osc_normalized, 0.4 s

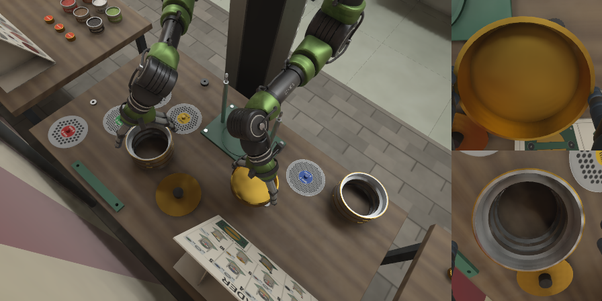R 458 -187 111, 0 0 -100, -70 71 0, 126, tips 0 -85 140, 12 84 141, -12 84 141. L 465 163 85, 1 1 -100, 46 89 1, 126, tips 0 76 145, 12 -78 144, -12 -78 144. Base. Camera 788 147 851, -45 -12 -89, -35 93 6

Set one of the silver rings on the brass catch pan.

[0.000, 0.000, 0.000, 0.000, 0.000, 0.000, -1.00, 0.000, 0.000, 0.000, 0.000, 0.000, 0.000, 0.000, 0.000, 0.000, -0.382, -0.388, 0.012, 0.002, 0.001, -0.452, -0.93, 0.000, 0.000, 0.000, 0.000, 0.000, 0.000, 0.000, 0.000, 0.000, 0.000, 0.000, 0.000]
